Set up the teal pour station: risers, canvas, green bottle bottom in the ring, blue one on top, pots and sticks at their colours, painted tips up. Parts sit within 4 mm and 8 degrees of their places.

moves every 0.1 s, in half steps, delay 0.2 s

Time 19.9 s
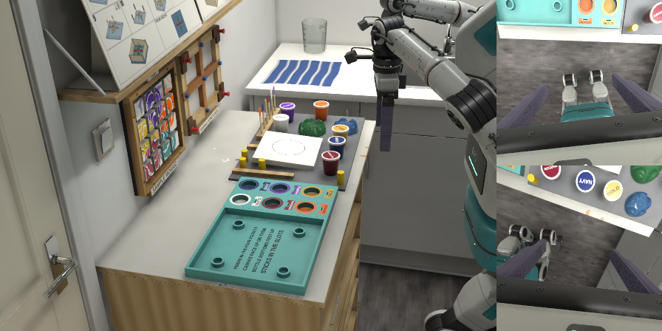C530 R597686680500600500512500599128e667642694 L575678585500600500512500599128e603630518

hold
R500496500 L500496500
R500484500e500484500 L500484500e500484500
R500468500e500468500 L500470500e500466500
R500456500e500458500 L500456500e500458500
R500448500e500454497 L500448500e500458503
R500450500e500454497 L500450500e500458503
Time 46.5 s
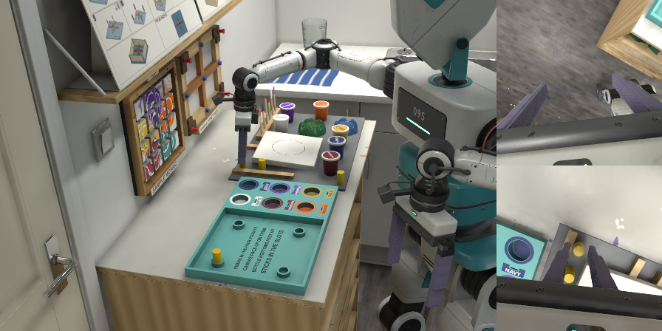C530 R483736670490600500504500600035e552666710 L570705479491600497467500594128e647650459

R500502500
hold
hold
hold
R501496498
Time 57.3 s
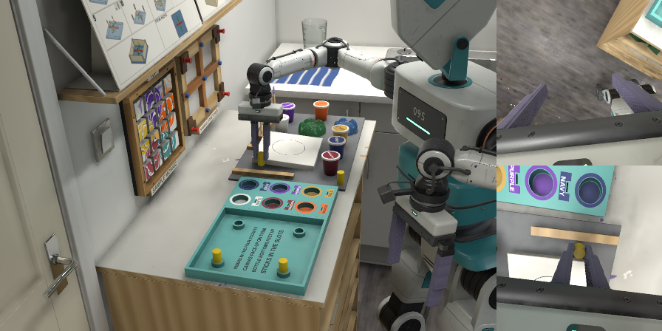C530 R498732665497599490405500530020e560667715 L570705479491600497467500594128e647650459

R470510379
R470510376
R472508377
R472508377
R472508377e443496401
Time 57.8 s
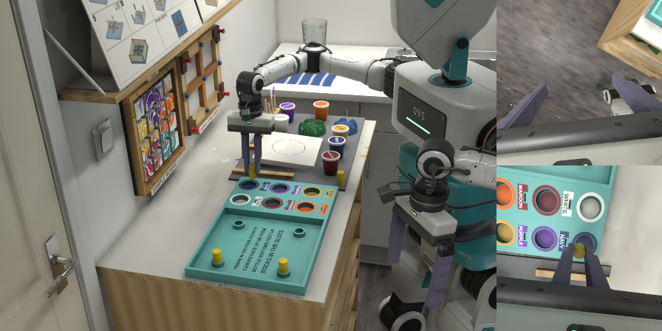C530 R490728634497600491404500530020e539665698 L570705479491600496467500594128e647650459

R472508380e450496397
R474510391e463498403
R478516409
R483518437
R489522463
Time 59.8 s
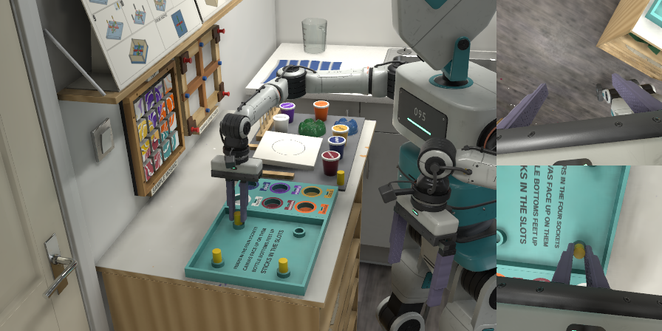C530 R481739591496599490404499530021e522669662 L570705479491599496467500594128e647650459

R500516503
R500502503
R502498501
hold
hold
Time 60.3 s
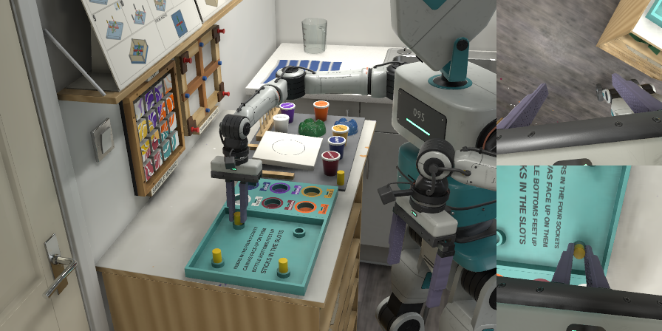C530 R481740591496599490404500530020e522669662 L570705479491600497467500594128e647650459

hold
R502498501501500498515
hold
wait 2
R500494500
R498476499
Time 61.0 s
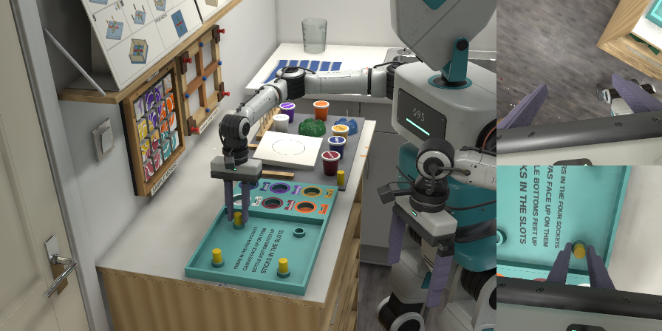C530 R481739591497599490404500530036e522669662 L570705479491600497467500594128e647650459

R500454500
R510428500500496500500e503460507
R524416500499494502500
R556440500497486500500
R589476502496476499500
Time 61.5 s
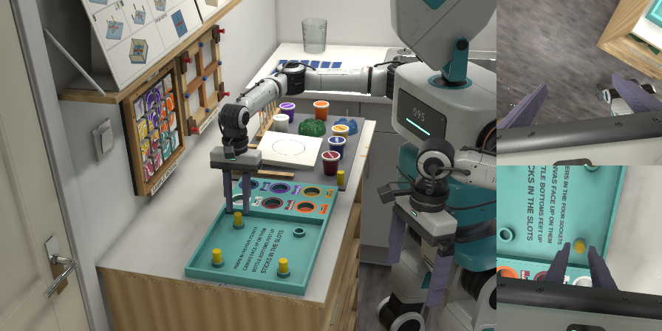C530 R482730591497599490404500528035e522664662 L570705479491600497467500594128e647650459

R604496502496472499500
R606500502496470499500
R608500500496470499500e512498535
R608502500496472499500
R609502501497472498500
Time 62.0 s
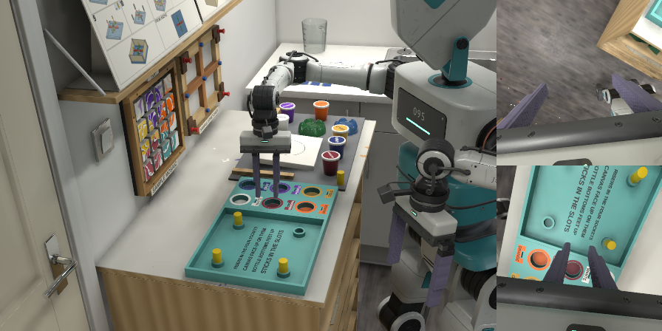C530 R504721591498599486400499508035e525662673 L570705479491600497467500594128e647650459

R608502503495472497500
R602502501495472497500
R595504501497474498500
R572512499497480498500e500502500
R544516499498488496500e500502500
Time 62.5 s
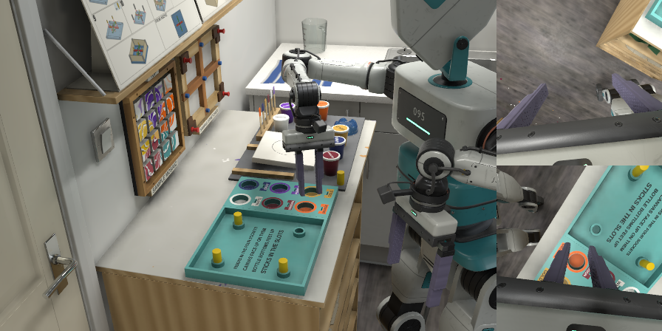C530 R530721592502598482401499484035e527663679 L570705479491600497467500594128e647650459

R522512501500494497500
R507508500
hold
hold
R500500500
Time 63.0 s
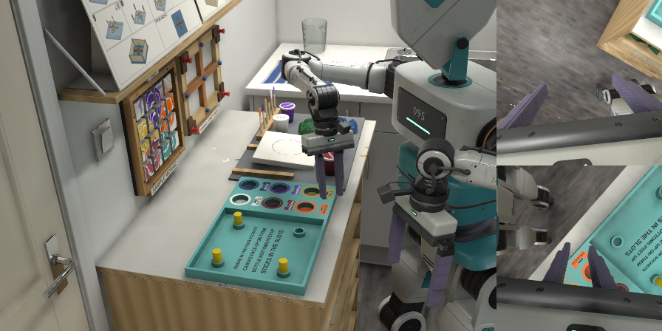C530 R544724592505598481404500471035e527663679 L570705479491600497467500594128e647650459

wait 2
B500500493
B500500481
B500500467
R499500502 B500500455
L497500500 B500500444
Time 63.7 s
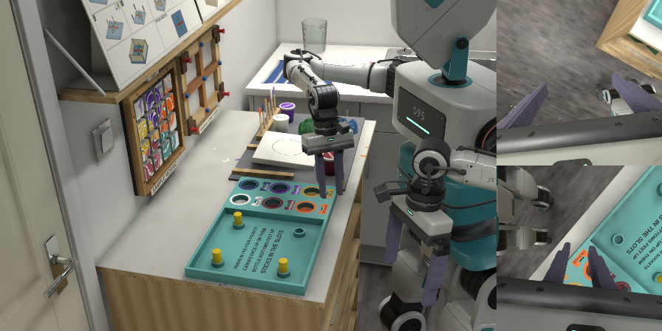C530 R544724594505598481404500474035e529663681 L567705480491600497470500595128e643650459

R500500503 B500500436
L499500502 B500500430
B500500427
B500500426
B500500428
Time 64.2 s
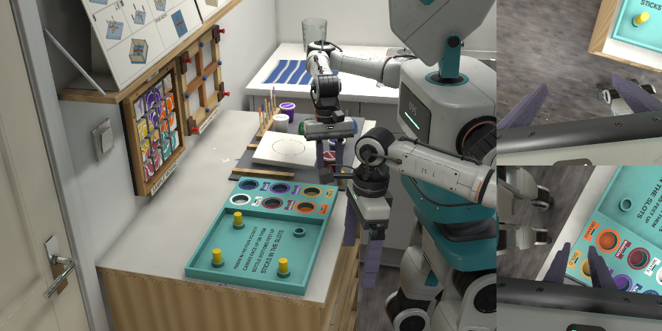C530 R546724613501598480400500495035e551663701 L543705497490600499491500600128e613649459

B500500432
B500500440
B500500449
B500500460
R498500499 B500500473
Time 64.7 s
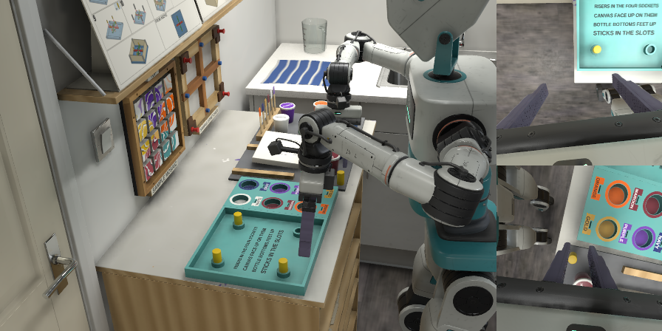C530 R554724635496598480402500522035e581663719 L520705524491600501517500598128e578649469

L501500498 B500500486
R500500497 L502500497
hold
hold
hold
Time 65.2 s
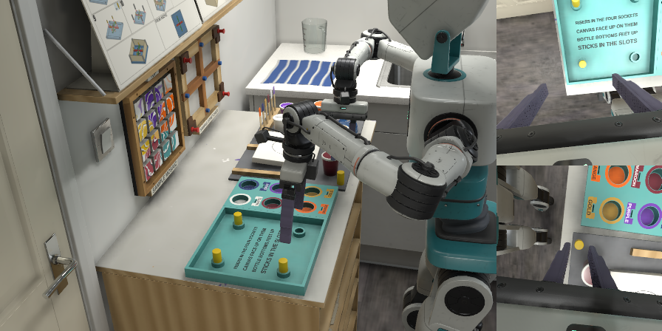C530 R557724641494598481405500530035e592663722 L515705534491600502526500596128e567650474

R500502500
R498516496
R495534494500498500500
R496540495
R500540497
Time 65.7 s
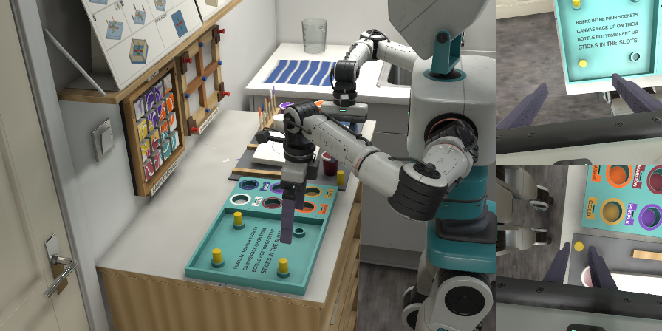C530 R557727641494598481405500530035e592664722 L515705534490600502526500597128e567650474

R500540500
R500538500
R500526500
R500514500
R500506500
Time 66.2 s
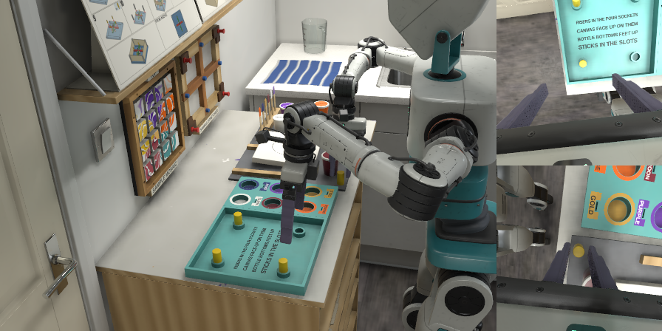C530 R557737640494598481404500529035e591670722 L515705534490600502526500597128e567650474

hold
hold
R500500500500500500464
hold
hold
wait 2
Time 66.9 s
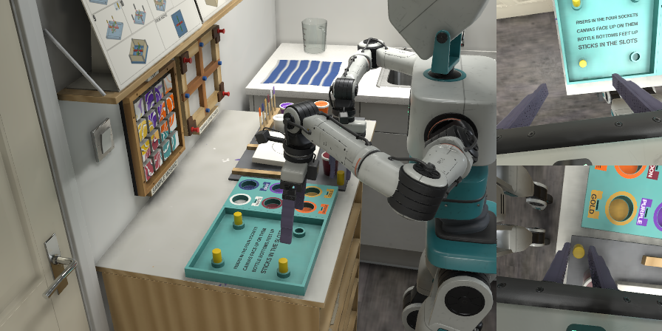C530 R557739640494598481404500529030e591671722 L515705534490600502526500597128e567650474

hold
R498488499
R498466496
R487456476
R469466444
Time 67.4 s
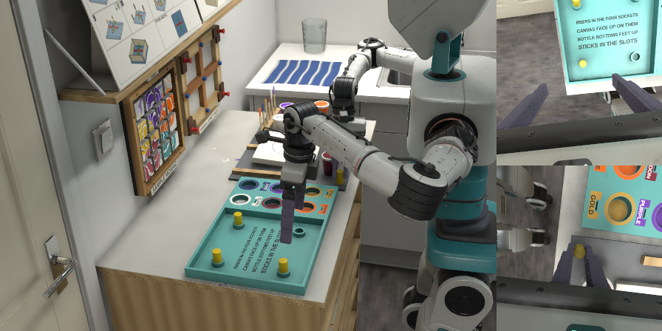C530 R556737640494598481404500529020e591670722 L515705534490600502526500597128e567650474

R453480421e421486435
R447492412e422488423
R448498410e429494416
R448500410e438500417
R447502409e448500417
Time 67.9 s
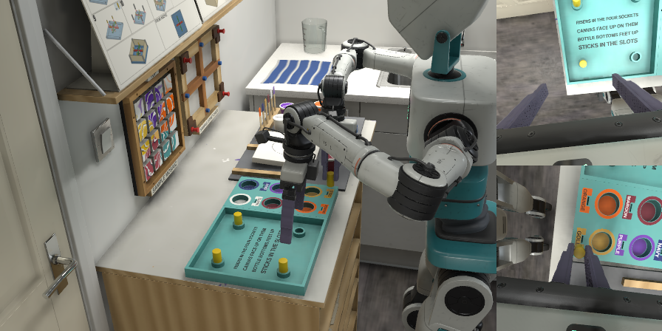C530 R546730622495598482404501529020e576666708 L515705534490600502526500597128e567650474

R447502409
R447502412
R447500412
R447504412
R449508415
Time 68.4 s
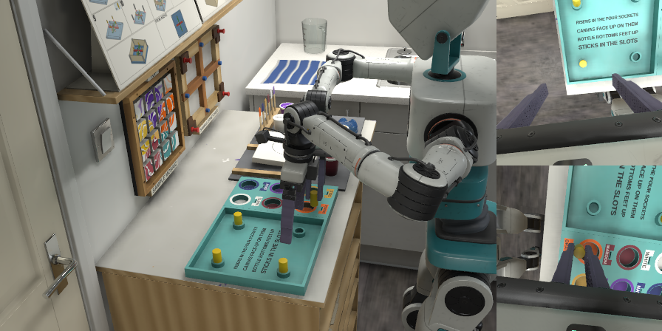C530 R532730597495598482404501529020e561666683 L515705534490600502526500597128e567650474

R458514431
R472522456
R486522478e499506477
R493512493
R497504498
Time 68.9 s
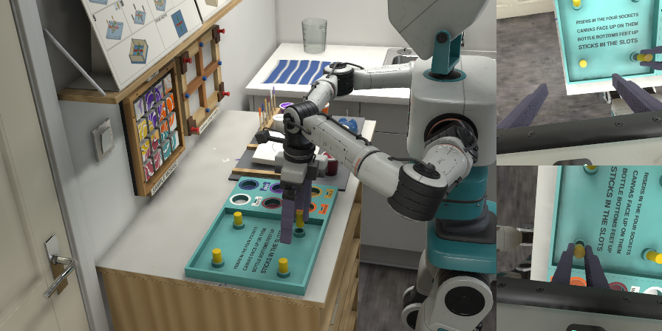C530 R522733580495598482404500529020e557668661 L515705533490600502526500597128e567650474

hold
hold
hold
R500504500
R500508500
R500512500
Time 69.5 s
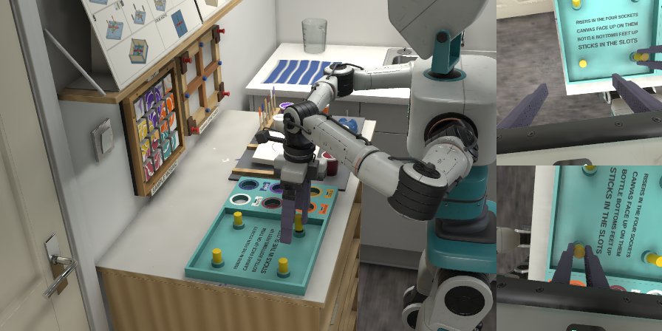C530 R521735579494598481404500529020e557668660 L515705534490600502526500597128e567650474

R500514500
R500520500
R500530500
R500534500
R499534502
